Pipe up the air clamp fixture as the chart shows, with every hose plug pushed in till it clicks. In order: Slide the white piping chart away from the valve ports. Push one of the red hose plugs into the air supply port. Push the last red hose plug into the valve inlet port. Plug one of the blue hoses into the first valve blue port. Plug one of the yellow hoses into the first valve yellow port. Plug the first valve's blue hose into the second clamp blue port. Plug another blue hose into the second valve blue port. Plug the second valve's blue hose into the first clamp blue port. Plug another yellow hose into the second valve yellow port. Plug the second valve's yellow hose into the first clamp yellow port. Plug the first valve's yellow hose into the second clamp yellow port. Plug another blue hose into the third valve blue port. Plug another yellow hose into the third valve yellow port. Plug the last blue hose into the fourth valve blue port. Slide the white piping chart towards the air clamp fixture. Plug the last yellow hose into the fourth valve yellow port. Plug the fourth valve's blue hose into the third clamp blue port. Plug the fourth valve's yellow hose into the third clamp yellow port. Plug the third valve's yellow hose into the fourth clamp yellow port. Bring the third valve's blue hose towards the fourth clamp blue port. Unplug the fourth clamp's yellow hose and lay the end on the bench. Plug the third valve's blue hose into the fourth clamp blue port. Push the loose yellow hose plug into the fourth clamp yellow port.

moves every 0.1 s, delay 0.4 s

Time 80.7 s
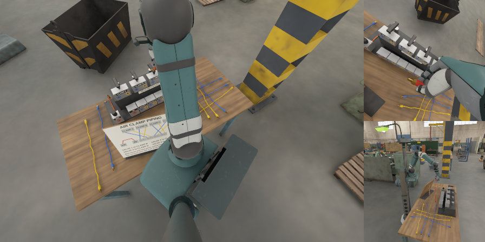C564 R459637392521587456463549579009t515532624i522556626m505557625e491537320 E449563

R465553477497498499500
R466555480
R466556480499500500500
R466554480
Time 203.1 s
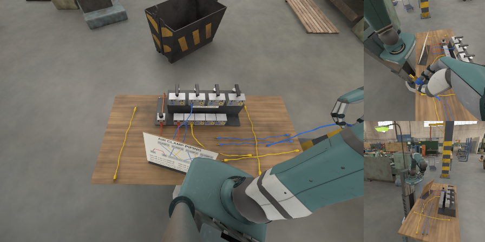C564 R632597295508571430416543534008t515535624i522560625m504556626e585539269 E523563

hold
hold
hold
hold
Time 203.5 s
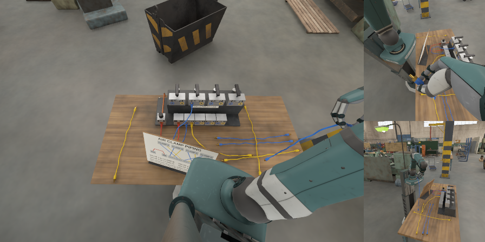C564 R632597295508571430416543534008t515535624i522560625m504556626e585539269 E523563

hold
hold
hold
hold
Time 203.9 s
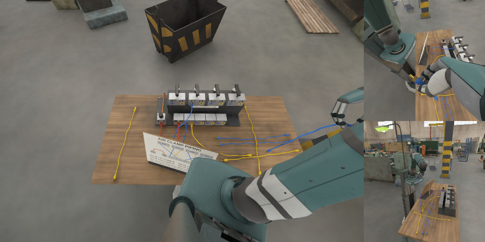C564 R632597295508571430416543534008t515535624i522560625m504556626e585539269 E523563

hold
R496499500499504496500
R491499500498509492500
R485499500497515487500
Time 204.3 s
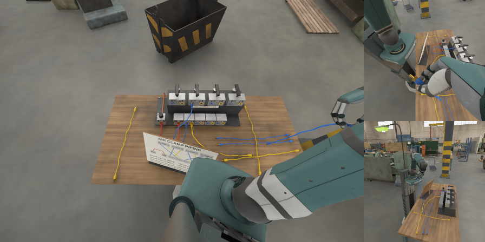C564 R632597295508571430416543534008t515535624i522560625m504556626e585539269 E523563

R481499501497520484500
R478498500497524481500
R477498500499527481500
R477498499500528481500
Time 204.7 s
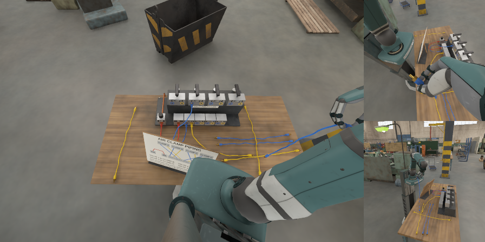C564 R629597295507569428426552542008t515535624i522560625m504556626e581536266 E523563

R477497499501529482500
R478497498503530483500
R478497498504531485500
R477498498505531486500
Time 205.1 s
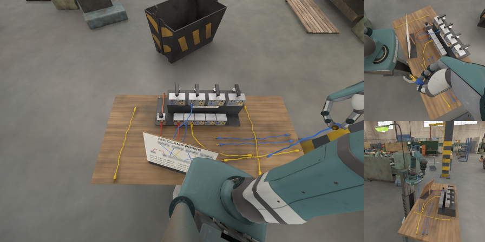C564 R620597296499566425457568560008t515535624i522559625m504556626e569531258 E523563

R477502498506531487500
R477514497507528489500
R477529497506524492500
R476543503504515496500
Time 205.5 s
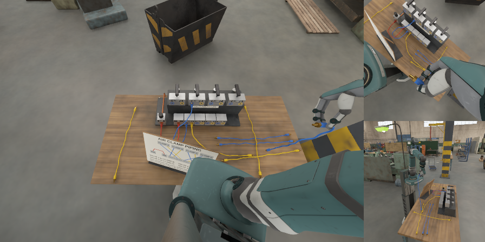C564 R608596296481572433509569572008t515535624i522559625m504556626e556528247 E523563

R474552510
R472555516501501500500
R471554518501501500500
R469552518501501500500
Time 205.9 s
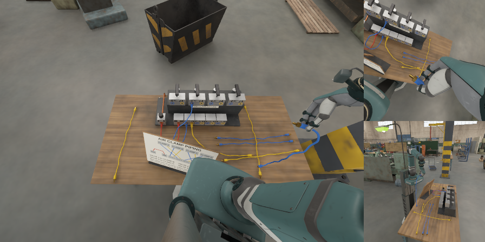C564 R599605296470580447539561569008t515535624i522559625m504556626e547528237 E523563

R468552518501502500500
R467552518501504500500
R467552518500505500500
R467551518500507500500
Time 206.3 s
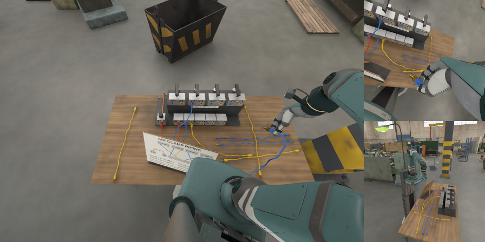C564 R587627302469580449541560568008t515535624i522559625m504556626e552528242 E523563

R467551518501509500500
R466551519501510500500
R466551518501511500500
R466551518501512500500
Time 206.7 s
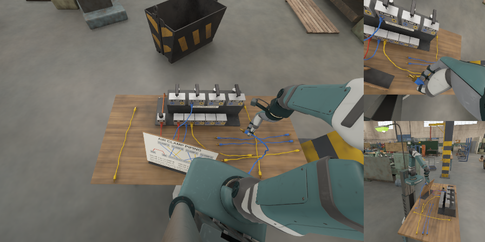C564 R573649309466580450545561565008t515535624i522559625m504556626e558529257 E523563

R466551518501513500500
R467553517500515500500
R469553515499517500500
R470555512499522500500
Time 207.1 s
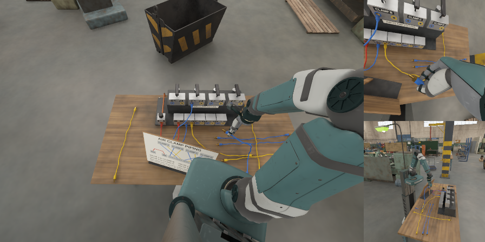C564 R559670316459580456554560558008t515535624i522559625m504556626e558536279 E523563

R472556510498527499500
R476556506497530499500
R480555503497532498500
R482552501496533497500
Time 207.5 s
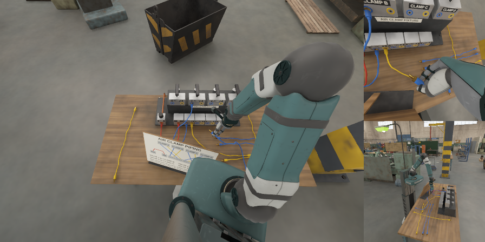C564 R545692323450579465566561543008t515535624i522559625m504556626e552551301 E523563

R483549502496532496500
R486542507497525497500
R490534512499517498500
R495522514500509499500
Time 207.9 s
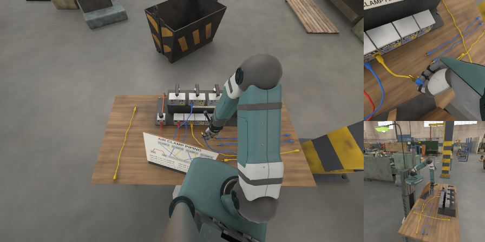C564 R535715326441579485579560508008t515535624i522559625m504556626e543571316 E523563

R499513513
R501506508t503520493i498487496
R500502503500500500500t502516495i498490497m500493497
R500500500
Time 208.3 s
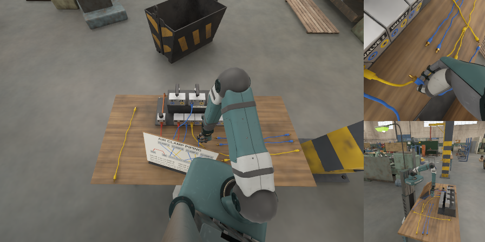C564 R530731330442582501580557480008t515535624i522559625m504556626e538585322 E523563

Rt502517495i499489496m501492497
hold
hold
hold
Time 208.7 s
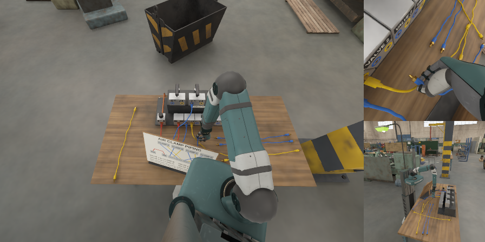C564 R529734333442582502580557479008t514534624i521560626m504556626e538587323 E523563

hold
hold
R500500504503499501500
R500500509505497501500
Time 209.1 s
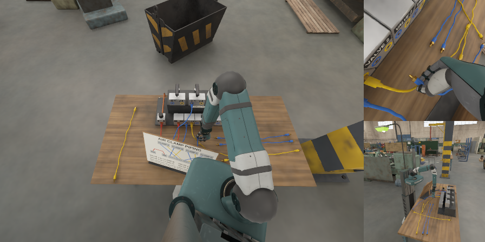C564 R529734333442582502580557479008t515534625i521560625m505556626e538587323 E523563

R500500515506496501500
R501499520507496501500
R501499523508496501500
R500500522507495501500
R500500520507495501500
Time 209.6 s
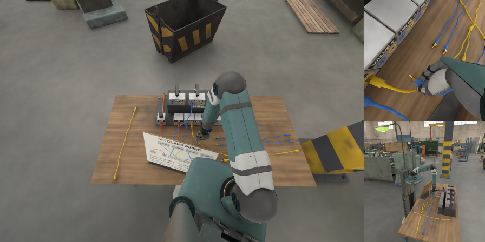C564 R529734336441581504580559485008t515534625i521560625m505556626e538587323 E523563

R500500517507496501500
R500500514
R500500512
R501499511
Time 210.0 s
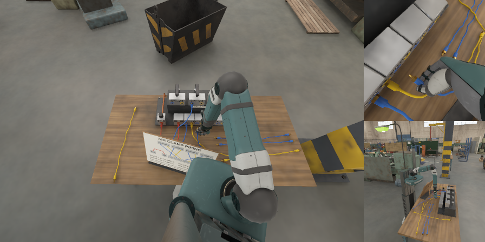C564 R529734346439579509579561498008t515534625i521560625m505555626e540588323 E523563

R501499509
R500500508501500500500
R500500507
hold
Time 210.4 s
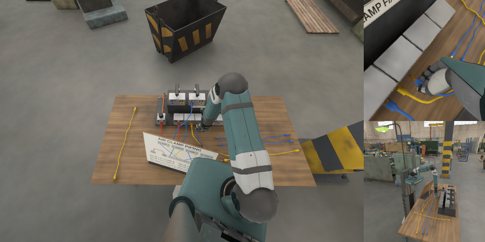C564 R529734351439579510579561500008t515534625i521560625m505555626e541589324 E523563

Rt503521493i499487496m500491496
Rt503523491i499485494m500490495
Rt504525490i499484494m500489495
hold
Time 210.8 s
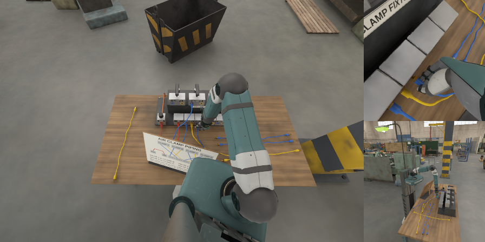C564 R529734353439578511579561501008t514534625i521560625m505555626e541589324 E523563

R500500505
R500500507
R499499508
R499499509
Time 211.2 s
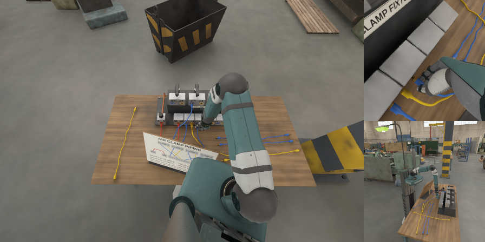C564 R529734353439578511579561501008t514534625i521559626m503555626e541589324 E523563

R498499509
R498499511
R498498512
R499498514
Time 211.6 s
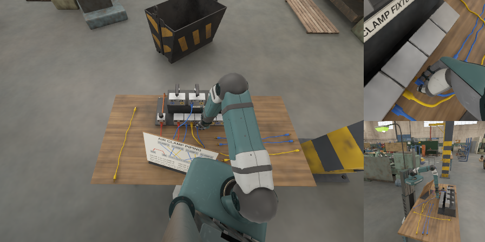C564 R529734355439579510579561500008t513534624i521559626m503555626e541590325 E523563

R498498515
R498498516
R497498513501499500500
hold
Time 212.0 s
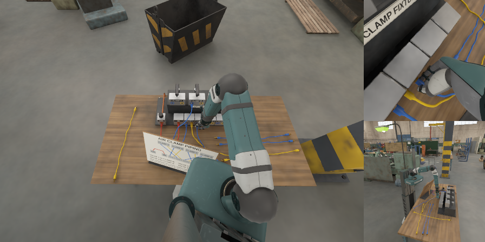C564 R529734356439579510579561500008t511535624i521559626m503556627e541590325 E523563

hold
R498498508
R498499504501500500500
R499500501
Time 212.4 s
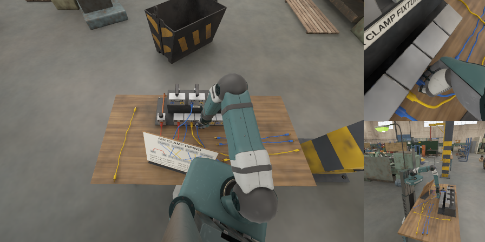C564 R529734358439579509579561500008t511535624i521560626m503556627e541590325 E523563

R499500498500500500500
R499500498
hold
hold
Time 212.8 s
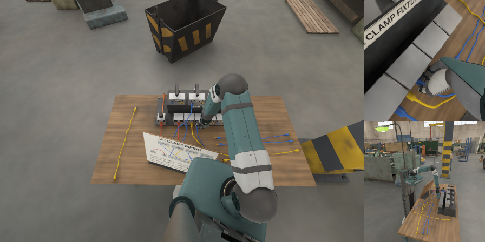C564 R529734357439579509579561500008t512535624i521560626m503556627e541590325 E523563

hold
Rt505522492i499485494m501490495
Rt503510496i499494497m501499497
Rt503496499i499504499m500508498
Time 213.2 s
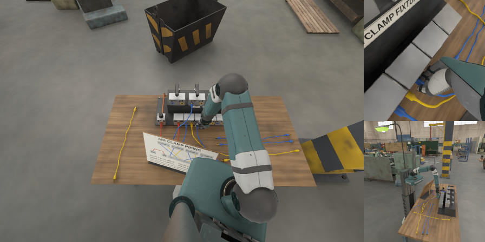C564 R529734356439579509579561500008t513535624i522560626m503556627e541590324 E523563

Rt502491500i499507500m500510499
R500500499t502490501i500507500m500511500
Rt501493501m501506500
R501500499t500498500i500502500
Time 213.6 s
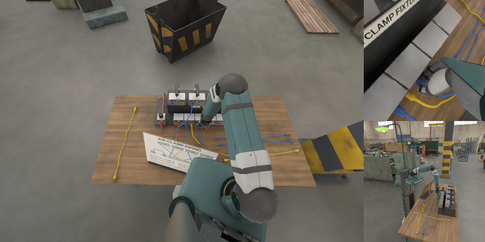C564 R529734356439579509579561500010t513534624i521561625m504558626e541590324 E523563

R501500500
R504496497i500499500m500499500
R509488493500502500500
R513479482500503500500
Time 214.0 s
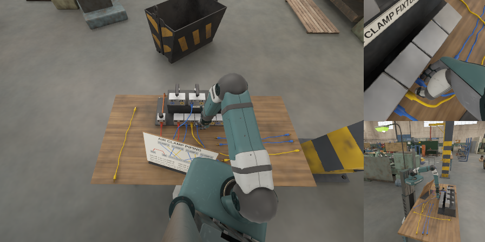C564 R529734356439579509579561500027t515526624i521568625m504568625e541590324 E523563

R515470469499504500500
R520471458497509500500
R529479452493518500500
R538489451489527500500
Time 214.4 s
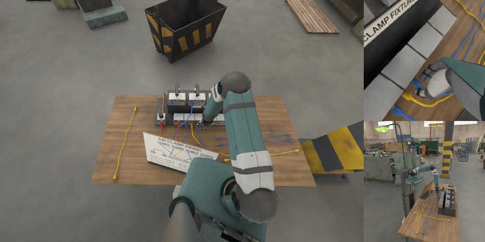C564 R532729352439579510579561498026t515526624i521567625m504567625e543585323 E523563

R541495454488532500500
R541499457487534499500
R540500459487534499500
R538500461487534499500
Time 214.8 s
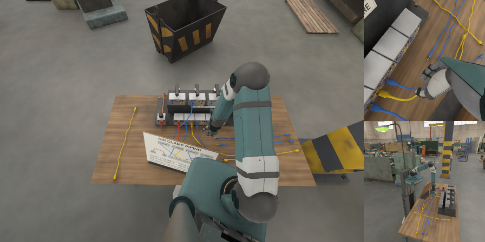C564 R544720334443580518576560474026t515526624i521567625m504567625e551573318 E523563

R536500462487534499500
R534500464488535499500
R532500465488535499500
R531500466488534499500
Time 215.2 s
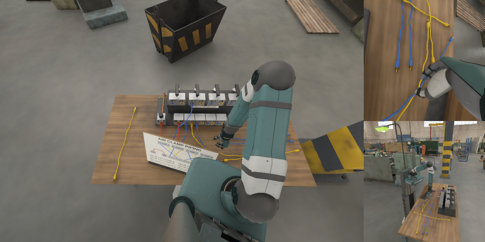C564 R562719317455585528554551432026t515526624i521567625m504567625e567572316 E523563

R531500468487534499500
R531500469487535499500
R531500470487535499500
R531500470487534500500
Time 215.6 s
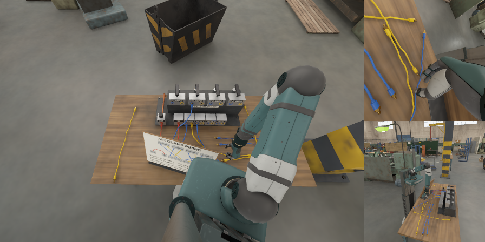C564 R579719301474591531508534407026t515526624i521567625m504567625e584572311 E523563

R532500470487534501500
R532502471487533501500
R531504472487532501500
R527511476488528502500
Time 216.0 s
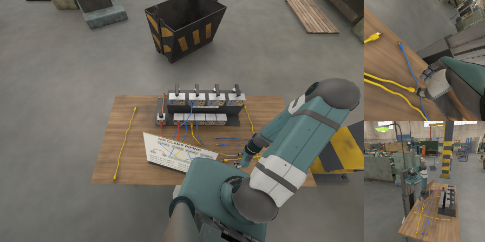C564 R592719289487596525467519408026t515526624i521567625m504567625e602574301 E523563

R521522481491521502500
R513527489494513501500
R505524496497506500500
R500516500
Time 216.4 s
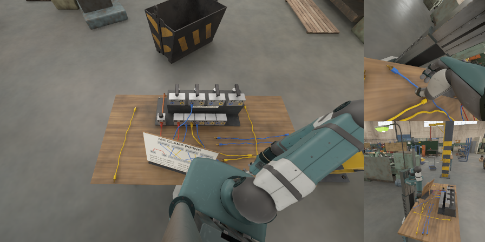C564 R605721277493599512429503430026t515526624i521567625m504567625e618580287 E523563

R499507501
hold
hold
R500500500
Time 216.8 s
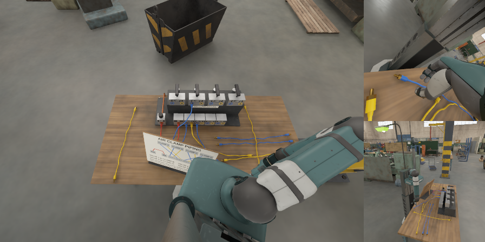C564 R609731273493599507421498439026t515526624i521567625m504567625e624591284 E523563

hold
hold
hold
R508501500500502500500
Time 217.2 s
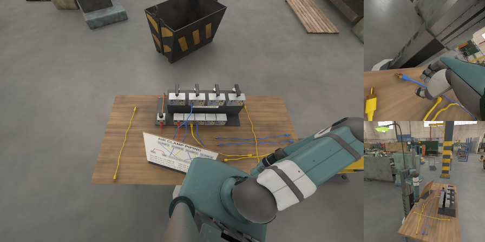C564 R609731273493600507421499439026t515526624i521567625m504567625e624591285 E523563

R517502500500504500500
R529503499500506500500
R538503499500507500500
R544504500500507500500
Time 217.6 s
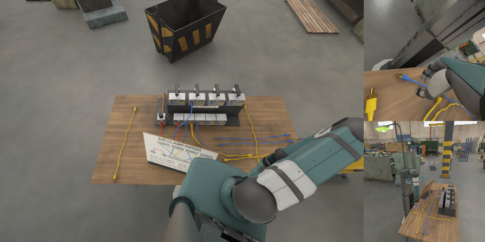C564 R610732273493600507420499439026t515526624i521567625m504567625e624592284 E523563

R545504500500506500500
R539504500500505499500
R532503500500504499500
R524502500500503499500
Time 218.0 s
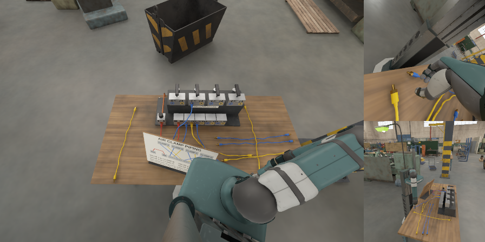C564 R627733273494599508415499448026t515526624i521567625m504567625e628595278 E523563

R516502500
R508501501500501500500
R503500501
hold
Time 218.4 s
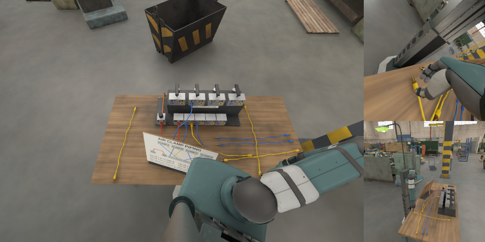C564 R639734273494599508412499453026t515526624i521567625m504567625e631601273 E523563

hold
hold
hold
B495500506
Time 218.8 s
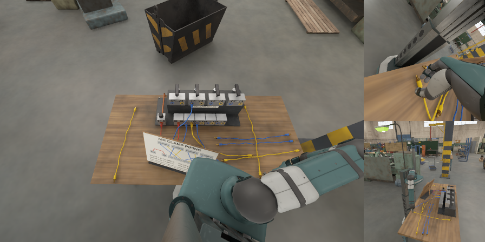C564 R641734273494599508412499453026t515526624i521567625m504567625e632602272 E523563

B485500520
B472499539
R498499498 B461498554
R498499499 B452497564
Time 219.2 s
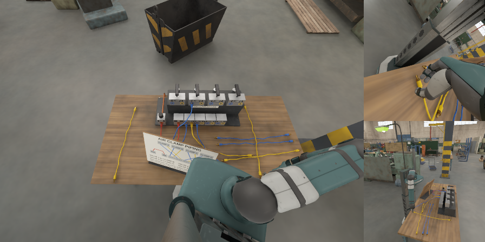C564 R641734273494599508412499453026t515526624i521567625m504567625e632602272 E523563

R499500500 B448497569
B448497570
B452497566
B458498557
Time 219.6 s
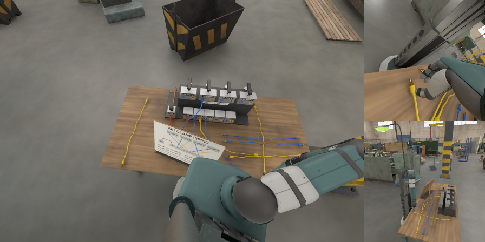C564 R641734273494600508412499453026t515526624i521567625m504567625e632602272 E523563

R501500501500500500500 B469498542
B481499525
hold
R501501500
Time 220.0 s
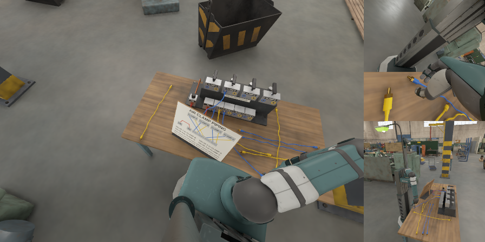C564 R641734274495600508412499453026t515526624i521567625m504567625e632602273 E523563

hold
hold
hold
hold
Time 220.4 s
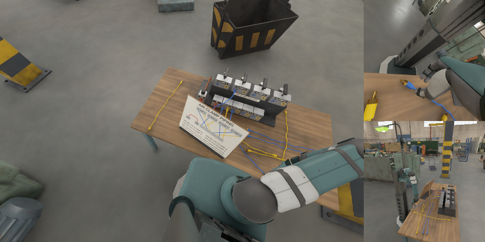C564 R641734273495600508412499453026t515526624i521567625m504567625e632602272 E523563

hold
hold
hold
hold
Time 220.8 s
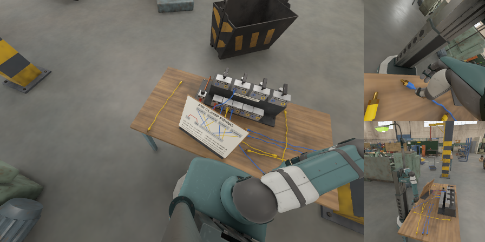C564 R641734273494599508412499453026t515526624i521567625m504567625e632602272 E523563

hold
hold
hold
hold
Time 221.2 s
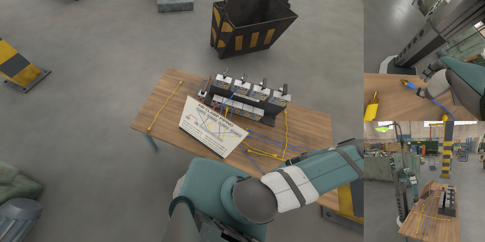C564 R641734273494599508412499453026t515526624i521567625m504567625e632602273 E523563

hold
hold
hold
hold
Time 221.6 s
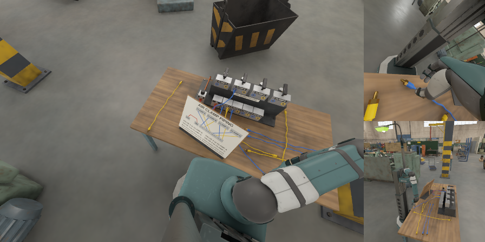C564 R641734273494599508412499453026t515526624i521567625m504567625e632602273 E523563

hold
hold
hold
hold
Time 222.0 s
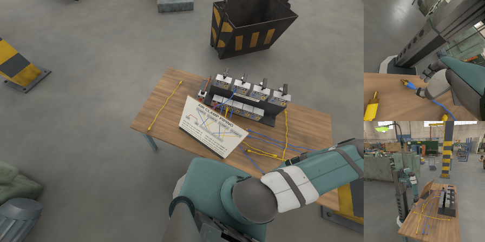C564 R641734273494599508412499453026t515526624i521567625m504567625e632602273 E523563

hold
hold
hold
hold
